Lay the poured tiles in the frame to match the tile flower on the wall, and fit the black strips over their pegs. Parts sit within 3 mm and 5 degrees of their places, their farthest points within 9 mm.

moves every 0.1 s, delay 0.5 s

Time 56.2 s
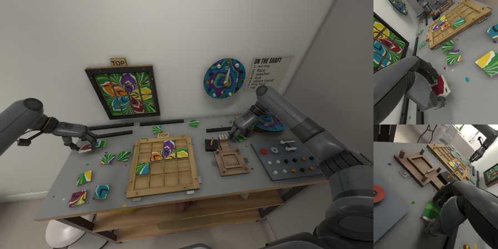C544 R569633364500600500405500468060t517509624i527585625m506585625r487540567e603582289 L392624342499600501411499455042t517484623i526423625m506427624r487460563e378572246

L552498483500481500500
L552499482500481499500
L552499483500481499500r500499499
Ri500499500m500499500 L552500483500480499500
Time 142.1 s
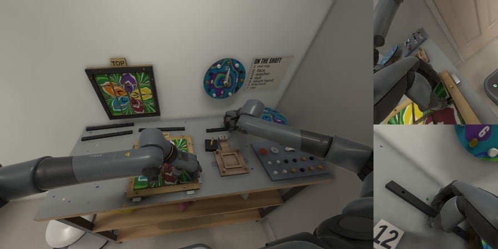C544 R559633381500600501489499599028t517525623i526570625m506570624r487540567e612571282 L501628309500600501400501491039t518488624i525433624m506431625r486457557e395572274

L501499500
L501497501
Rt499499501 L502498501500499500500
L502500501
L502501501t499490499m500501500
L502502501
Rt500498500
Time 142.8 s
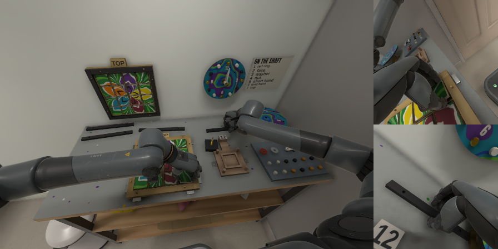C544 R559633381500600501489499599029t517524623i526570625m506570624r487540567e612571282 L501627309500600500400500491039t518488624i525433624m506431625r486457557e395571274

Li500503499
hold
hold
L502499501
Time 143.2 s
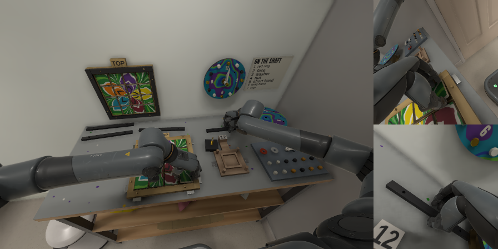C544 R559633381500600501489499599028t516525624i526570625m506570624r487540567e612571283 L501627310500600500400500490036t518487624i525432625m506436623r486457557e395572274

L501497501499500500500
Rt500498500 L502498501
L502500501500500500500i500504499
Rt500497500 L502501501
L502502501
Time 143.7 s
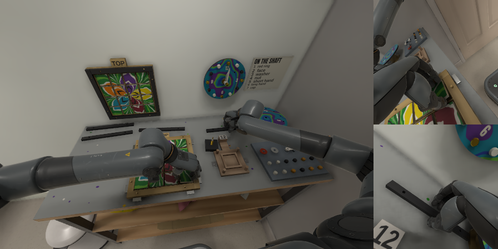C544 R559633381500600501489499599029t517524624i526570625m506570624r487540567e612571283 L501627310500600501400500490036t517487624i525432624m506436623r486457557e395572274

L502502501
hold
Rt500498501
hold
